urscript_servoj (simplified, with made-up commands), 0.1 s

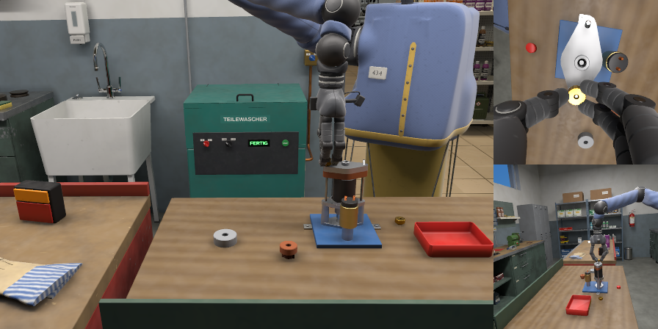R joints 117 20 -108 109 -74 21 141, 689 6 203, 1 0 -100, 80 60 1, 13, tips 0 -21 176, 15 15 177, -15 15 178. Torso joints 672. Base. Camera 1693 438 578, -78 -53 -34, -56 83 -2
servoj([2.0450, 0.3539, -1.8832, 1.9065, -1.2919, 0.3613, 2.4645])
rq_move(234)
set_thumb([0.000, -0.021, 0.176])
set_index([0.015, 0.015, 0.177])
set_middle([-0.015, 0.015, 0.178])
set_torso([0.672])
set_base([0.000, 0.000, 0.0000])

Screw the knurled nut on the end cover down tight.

servoj([2.0322, 0.3543, -1.8673, 1.9026, -1.3088, 0.3559, 2.7070])
rq_move(255)
set_thumb([0.000, 0.001, 0.167])
set_index([0.015, 0.000, 0.171])
set_middle([-0.015, -0.002, 0.171])
set_torso([0.674])
set_base([0.000, 0.000, 0.0005])
